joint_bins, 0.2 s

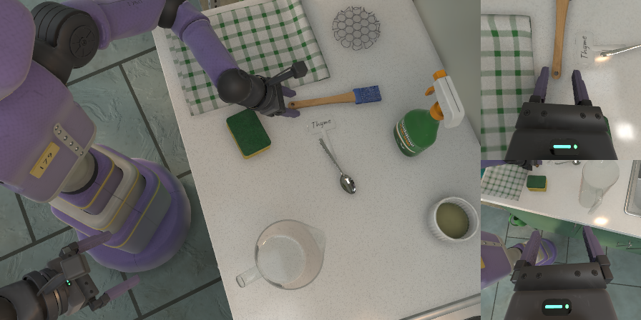R joints 54 52 -9 132 -81 88 1, 309 -104 265, 37 70 -60, 90 -43 5, 68. L joints 21 57 -25 110 -163 79 69, 405 338 34, 56 42 -71, 60 -80 0, 37. Torso joints 405. Camera 480 -57 939, -12 24 -96, 88 47 1

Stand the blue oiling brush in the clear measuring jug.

128 128 128 128 128 128 128 255 134 127 128 111 130 116 120 139 128
